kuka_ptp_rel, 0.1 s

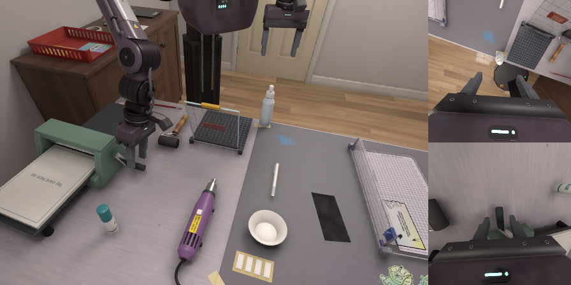R joints -48 128 10 96 -46 7 83, 467 -494 52, 9 -21 -97, 65 -73 22, 44. L joints 132 6 -113 94 -69 40 147, 448 -25 271, 0 0 -100, -50 -87 0, 77. Torso joints 689. Camera 995 -544 564, -64 36 -67, 47 88 2

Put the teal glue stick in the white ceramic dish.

R: PTP_REL {A1 3.22, A2 -0.61, A3 -0.89, A4 0.96, A5 -1.45, A6 0.84, A7 -0.27}
R: GRIP(50.9)
L: PTP_REL {A1 -0.30, A2 -0.05, A3 -0.07, A4 0.10, A5 0.18, A6 -0.33, A7 0.18}
SET_torso({t1 2.7})
